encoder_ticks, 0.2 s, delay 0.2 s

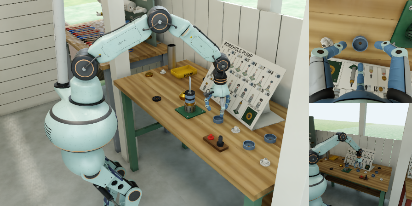R joints 27 50 77 5 46 -95, 517 -277 66, 0 0 -100, 43 90 0, 77, tips 0 -46 147, 40 23 147, -40 23 147. Torso joints 274. Base. Camera -421 -1302 880, 43 76 -49, 86 -52 -6
2356,2617,2926,2108,2569,965,77,0,-46,147,40,23,147,-40,23,147,274,0,0,2048

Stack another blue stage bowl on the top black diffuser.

2356,2668,2910,2111,2534,961,61,0,-37,147,34,19,147,-32,18,147,274,0,0,2048
